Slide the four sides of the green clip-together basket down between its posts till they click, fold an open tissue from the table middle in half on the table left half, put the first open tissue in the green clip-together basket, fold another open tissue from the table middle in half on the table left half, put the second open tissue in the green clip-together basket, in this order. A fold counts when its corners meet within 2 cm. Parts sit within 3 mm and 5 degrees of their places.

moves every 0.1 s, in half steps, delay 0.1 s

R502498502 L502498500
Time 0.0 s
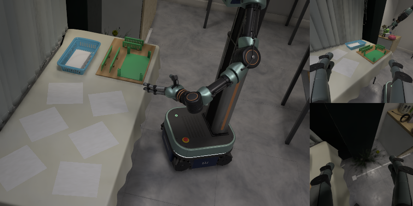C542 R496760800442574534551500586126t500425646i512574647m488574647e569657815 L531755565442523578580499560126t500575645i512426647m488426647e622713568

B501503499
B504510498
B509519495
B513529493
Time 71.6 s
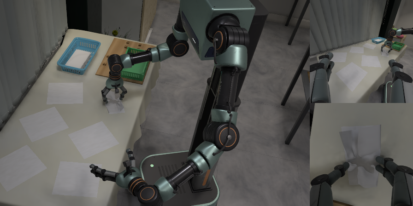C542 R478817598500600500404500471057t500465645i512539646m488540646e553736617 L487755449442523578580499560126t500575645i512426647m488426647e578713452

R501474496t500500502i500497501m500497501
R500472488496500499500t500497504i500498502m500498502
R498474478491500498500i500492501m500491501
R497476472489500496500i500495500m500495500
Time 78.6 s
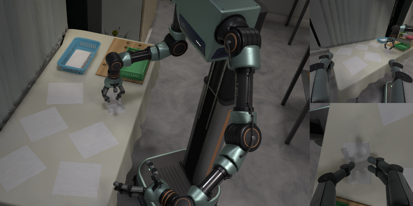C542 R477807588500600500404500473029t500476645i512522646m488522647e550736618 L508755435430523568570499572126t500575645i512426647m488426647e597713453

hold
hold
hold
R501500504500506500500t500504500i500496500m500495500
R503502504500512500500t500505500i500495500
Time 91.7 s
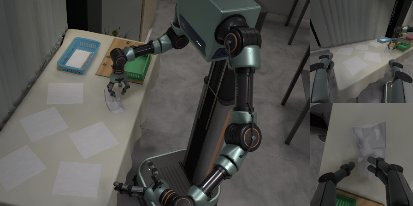C542 R483811602503600501404503474029t500477646i512522646m488522647e553735633 L508755435430523568570499572126t500575645i512426647m488426647e597713453

R484484450499500504500
R485484454499500504500
R487488466
R494494479
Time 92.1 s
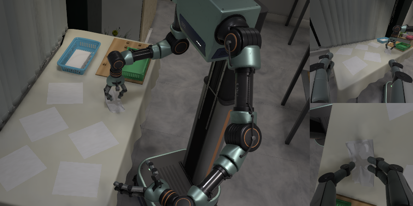C542 R480808591500600500404500474029t500477646i512522646m488522647e552736622 L508755435430523568570499572126t500575645i512426647m488426647e597713453

R498496490
hold
hold
hold
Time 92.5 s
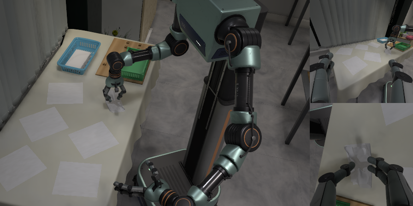C542 R479807589500600500404500474029t500477646i512522646m488522647e551736619 L508755435430523568570499572126t500575645i512426647m488426647e597713453

hold
R503504514
R508508529500498500500
R515510544502498498500
R520512553501498496500
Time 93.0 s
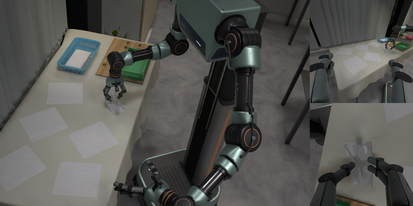C542 R480808591500600500404500473029t500477646i512522646m488522647e552736622 L508755435430523568570499572126t500575645i512426647m488426647e597713453

R523514559501498496500
R524514561501498496500
R523514559501498496500
R521516555501498496500
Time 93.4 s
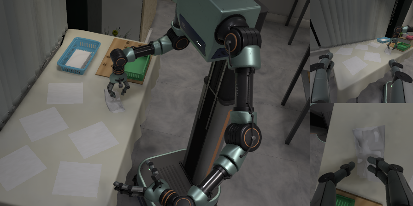C542 R484811603503600501404504472029t500477646i512522646m488522647e554735632 L508755435430523568570499572126t500575645i512426647m488426647e597713453

R516518544501498496500
R512520530
R505522513
R501524506
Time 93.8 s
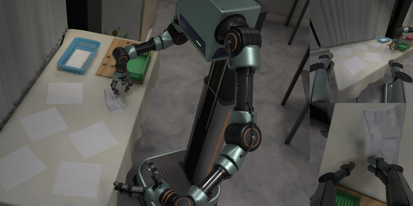C542 R488815612506600502405507471029t500477646i512522646m488522647e554733640 L508755435430523568570499572126t500575645i512426647m488426647e597713453

R498520500
R498514500
hold
Rm500501500
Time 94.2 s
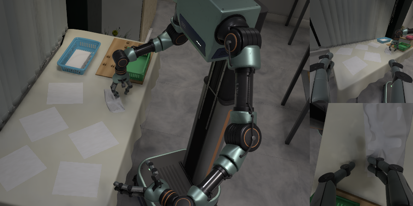C542 R487819612506600502405507471028t500477646i512522646m488522647e553734639 L508755435430523568570499572126t500575645i512426647m488426647e597713453

R501502506
R498502509
R494500511m500502500
R494500511
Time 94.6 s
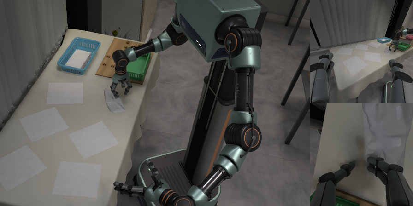C542 R487820613506600502405506471028t500477646i512522646m488521646e553734639 L508755435430523568570499572126t500575645i512426647m488426647e597713453

R494500511i500501501
R494500511
R494500509
R494502509i500502501
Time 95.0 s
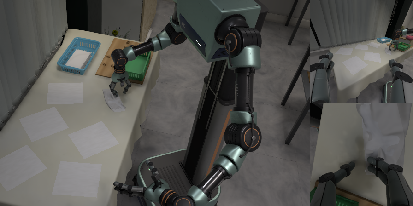C542 R486819615506600502405506470028t500477646i512521646m488522646e551733641 L508755435430523568570499572126t500575645i512426647m488426647e597713453

hold
R499500504i500503501
R501496504
R500488502i500504501m500501501
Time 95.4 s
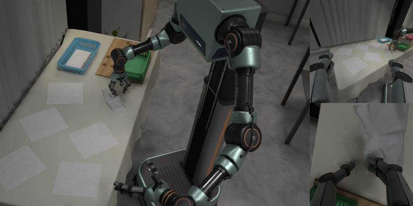C542 R485820615506600502405506470028t500477646i512521646m488523646e551733641 L508755435430523568570499572126t500575645i512426647m488426647e597713453

R500478498i500502500
R498470490i500500499m500499500
R496472476498498502500
R491476461i500499500
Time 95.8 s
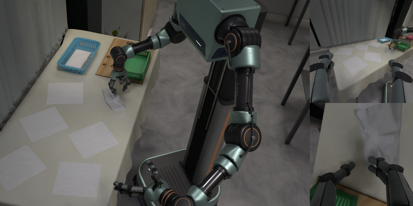C542 R484816615506600502405506471030t500477646i512524647m488524647e551733642 L508755435430523568570499572126t500575645i512426647m488426647e597713453

R487480452498500502500
R488484447499500504500
R488484445499500504500
R488484445499500504500
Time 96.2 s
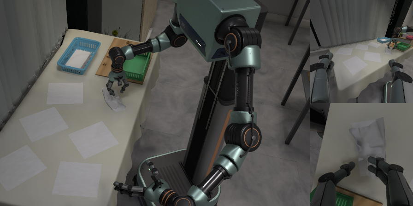C542 R482812607504600501405504470029t500477646i512523647m488523647e551735634 L508755435430523568570499572126t500575645i512426647m488426647e597713453

R488484447499500504500
R489486451499500504500
R491488465
R494492479498500502500
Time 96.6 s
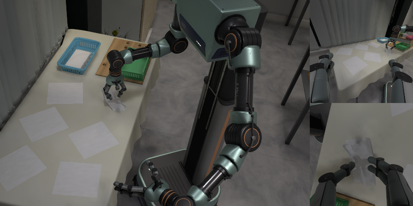C542 R479809595501600501405501470029t500477646i512523647m488523647e551736623 L508755435430523568570499572126t500575645i512426647m488426647e597713453

R497496493
hold
hold
hold
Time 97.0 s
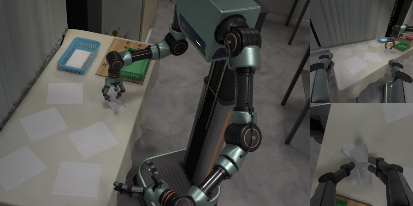C542 R478807590500600500405500470029t500477646i512523647m488523647e551736620 L508755435430523568570499572126t500575645i512426647m488426647e597713453

R496510511500498500500
R488520521500496500500
R480532532500492500500
R475540539500490500500
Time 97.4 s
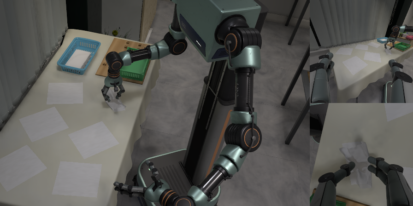C542 R477810592500600500405500468029t500477646i512523647m488523647e549736622 L508755435430523568570499572126t500575645i512426647m488426647e597713453

R480540532498492500500
R488534521498494500500
R496524509
R500516502
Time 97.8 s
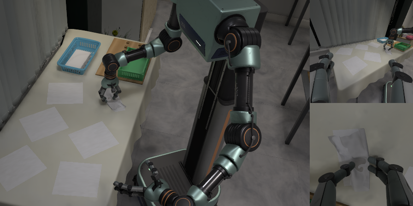C542 R472818598500600500407500463029t500477646i512523647m488523647e543736626 L508755435430523568570499572126t500575645i512426647m488426647e597713453

R502508502
hold
Rt500504500i500495500m500496500
Rt500505500m500495500
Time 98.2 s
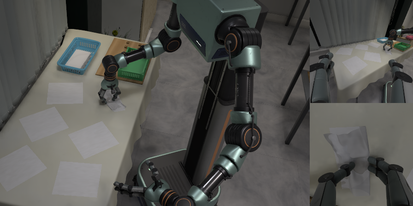C542 R472820598500600500407500462029t500477645i512523647m488523647e543736626 L508755435430523568570499572126t500575645i512426647m488426647e597713453

Ri500494500m500495500
Rt500501500i500494500m500495500
Rt500499500i500494500m500495500
Ri500494500m500495500
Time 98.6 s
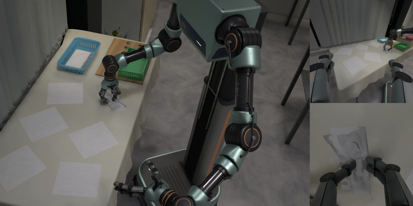C542 R472820598500600500407500462021t500479646i512517647m488517647e543736626 L508755435430523568570499572126t500575645i512426647m488426647e597713453

Ri500494500m500495500
Ri500494500m500495500
Ri500494500m500495500
Ri500494500m500495500
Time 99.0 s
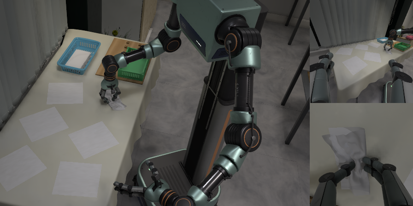C542 R472820598500600500407500462017t500477646i512510647m488512647e543736626 L508755435430523568570499572126t500575645i512426647m488426647e597713453

Ri500494500m500494500
Ri500494500m500494500
Ri500495500m500494500
Ri500498499m500499499
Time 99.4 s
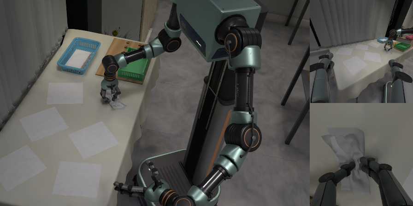C542 R472820598500600500407500462011t500477646i512504647m488506647e543736626 L508755435430523568570499572126t500575645i512426647m488426647e597713453

Rt500504499i500498499m500498499
hold
hold
hold
hold
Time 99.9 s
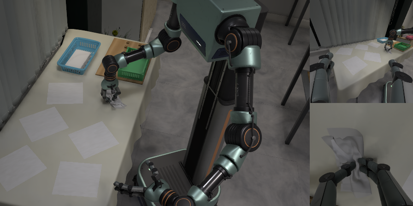C542 R472820598500600500407500462006t500479645i512500646m488502646e543736626 L508755435430523568570499572126t500575645i512426647m488426647e597713453

hold
Rt500503500i500499500
Ri500499499m500499499
hold
Rt500503499i500499499
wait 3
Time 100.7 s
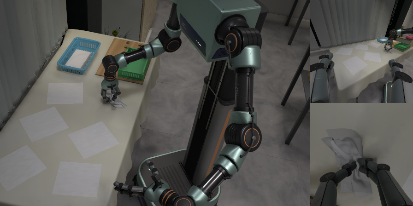C542 R472820598500600500407500462003t500481645i512499645m488501645e543736626 L508755435430523568570499572126t500575645i512426647m488426647e597713453

hold
Rt500503500i500499500m500499500
Ri500498500
hold
Rm500499500
Rt500503499i500498499m500498500
hold
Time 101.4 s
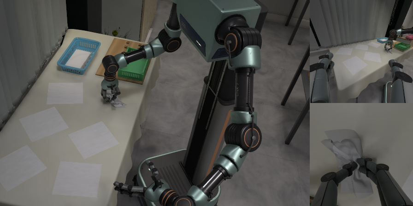C542 R472820598500600500407500462000t500482645i512498645m488500645e543736626 L508755435430523568570499572126t500575645i512426647m488426647e597713453

hold
R500496502i500499500
R500490502
R502480502498500502500
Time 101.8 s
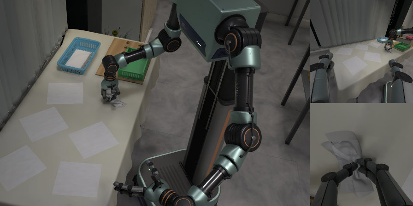C542 R472820598500600500407500462000t500484644i512497645m488499645e543736626 L508755435430523568570499572126t500575645i512426647m488426647e597713453

R502468502497500507500t500502500
R505452503496500513500
R507440507493500518500m500499500
R507434513489502527500t500502499
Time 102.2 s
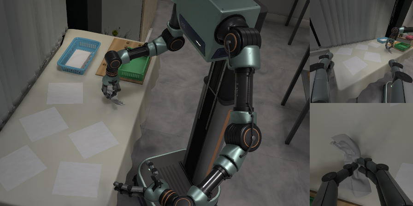C542 R473812598493600498408493463000t500484645i512497646m488499645e547736629 L508755435430523568570499572126t500575645i512426647m488426647e597713453

R506434519488502531500
R506442529486502535500
R504452542486504535500
R504462552488506535500
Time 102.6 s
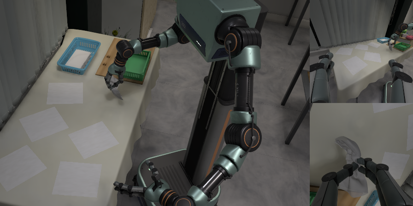C542 R473799603470595489411469466000t500484644i512498646m488498645e560732641 L508755435430523568570499572126t500575645i512426647m488426647e597713453

R503466558488506535500
R501468561486506535500
R501470561486506535500
R502474553488506533500
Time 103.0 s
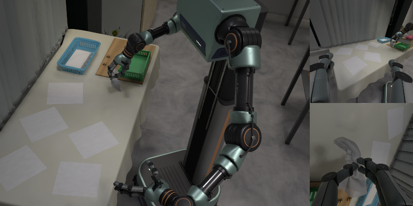C542 R473791615447583483421445474000t500484644i512498646m488498645e568720662 L508755435430523568570499572126t500575645i512426647m488426647e597713453

R502478542491504528500
R502482530494502520500
R502488520496502513500
hold
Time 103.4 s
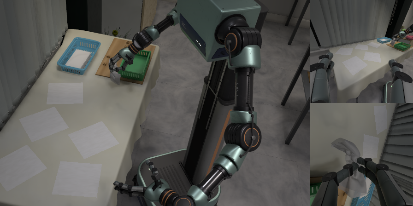C542 R473787622434573480431431479000t500484644i512498646m488498645e569709675 L508755435430523568570499572126t500575645i512426647m488426647e597713453

hold
hold
hold
hold
B500500493
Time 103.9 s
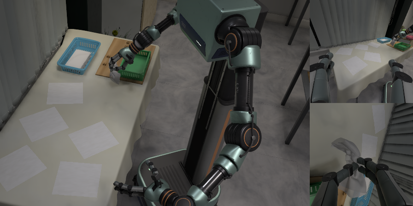C542 R473786623432571480432429480000t500484644i512498646m488498645e570708676 L508755435430523568570499572126t500575645i512426647m488426647e597713453

B500500479
B500500463
B500500450
B500501439
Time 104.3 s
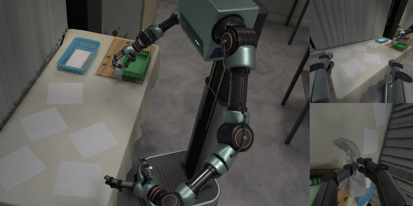C542 R477786632431571485431429485000t500484644i512498646m488498645e576708676 L498755441436523573575499566126t500575645i512426647m488426647e590713452

B501501431
B501500430
B500500430
B500501435
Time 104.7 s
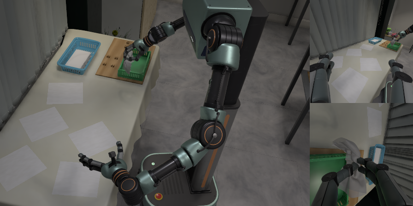C542 R491786652429571500429429499000t500484644i512498646m488498645e596708676 L474755461452523584587499550126t500575645i512426647m488426647e567713453

B500501445
B500500457
B500500472
hold
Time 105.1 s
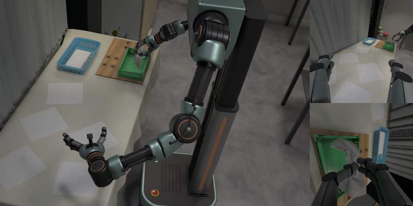C542 R504786664430571509430429509000t500484644i512498646m488498645e614708672 L459755478464523590593499537126t500575645i512426647m488426647e548713457

hold
hold
B500500499
hold
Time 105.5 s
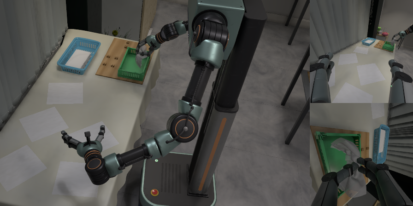C542 R506786666430571511430429510000t500484644i512498646m488498645e616708671 L458755481466523591594499535126t500575645i512426647m488426647e545713458

R503500506
R506498511
R510498519500502500500
R511498526
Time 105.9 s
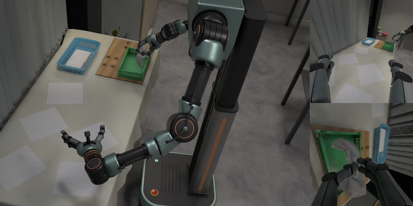C542 R507786667430571511430429511000t500484644i512498646m488498645e616707673 L457755481466523591594499535126t500575645i512426647m488426647e545713458

R512500530500502500500
R514500530500504500500
R513498524
R510498519
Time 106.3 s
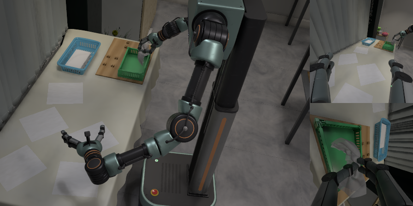C542 R509786673431571512430429512000t500484644i512498646m488498645e615702679 L457755481466523591594499535126t500575645i512426647m488426647e545713458

R506498511
hold
hold
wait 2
R500508502500502498500
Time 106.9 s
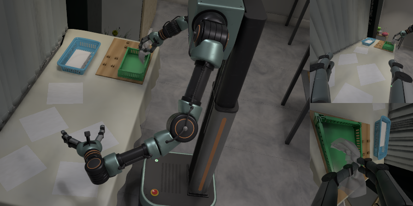C542 R510786675431571513430429512000t500484644i512498646m488498645e614699682 L457755481466523591594499535126t500575645i512426647m488426647e545713458

R500520502499500496500
R498538502499500492500
R496554501498500490500
R490560502497500486500
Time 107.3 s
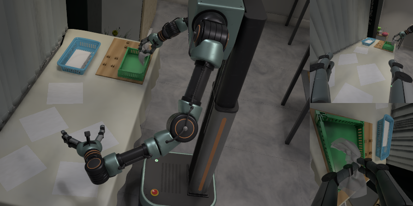C542 R509791675433573513428432513000t500484644i512498646m488498645e614703679 L457755481466523591594499535126t500575645i512426647m488426647e545713458

R486556503497498484500
R480552504497498484500
R474546505497500484500
R472538505497500486500
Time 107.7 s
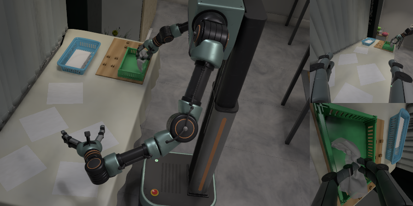C542 R506803676441580511421440514000t500484644i512498646m488498645e608714671 L457755481466523591594499535126t500575645i512426647m488426647e545713458

R472530505498500488500
R474524505498500490500
R478522504499500492500
R482516503499500494500
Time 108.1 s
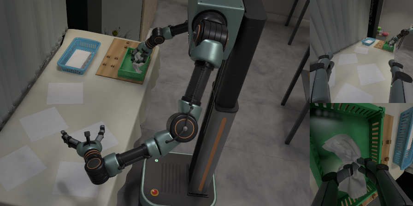C542 R501810677447584510417447515000t500484644i512498646m488498645e599721667 L457755481466524591594499535126t500575645i512426647m488426647e545713458

R491508504499500496500
R496502503
hold
hold
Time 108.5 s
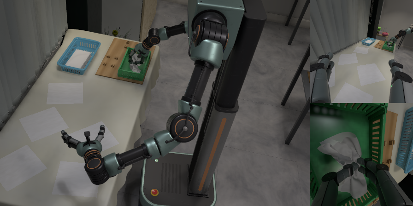C542 R498813677451587509415450515000t500484644i512498646m488498645e595724665 L457755481466523591594499535126t500575645i512426647m488426647e545713458

hold
Rt500502500i500500499m500500499
Ri500506500m500506500
Rt500502501i500512501m500512501
Ri500514501m500513501
Ri500510501
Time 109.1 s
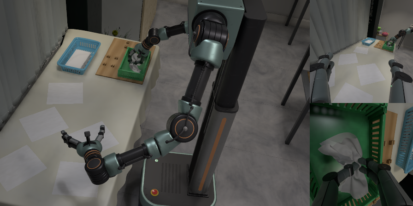C542 R497813677451587509415450515000t500486644i512502646m488503645e595724665 L457755481466523591594499535126t500575645i512426647m488426647e545713458

Rm500505501
hold
R502498502
R502496502
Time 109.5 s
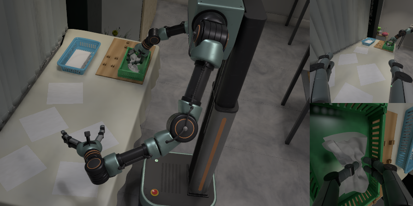C542 R497813677451587509415450515009t500486645i512512647m488512647e595724665 L457755481466523591594499535126t500575645i512426647m488426647e545713458

R504494499
R506488499
R510478500
R514468499
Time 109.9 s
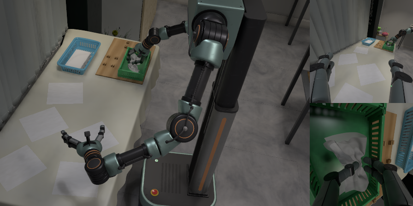C542 R498813677451587509415450515009t500486645i512512647m488512647e596723666 L457755481466523591594499535126t500575645i512426647m488426647e545713458

R520460498
R524452497
R524442497
R516438497
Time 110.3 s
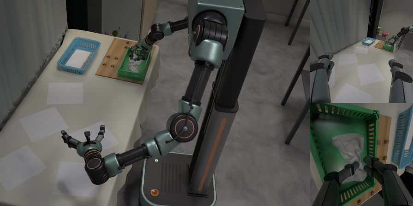C542 R502804677451587509415450515009t500486645i512512647m488512647e601717672 L457755481466523591594499535126t500575645i512426647m488426647e545713458

R506438497503502504500
R486446501508504509500t500494500i500506500m500506500
R462462505513508514500
R438480508516510519500
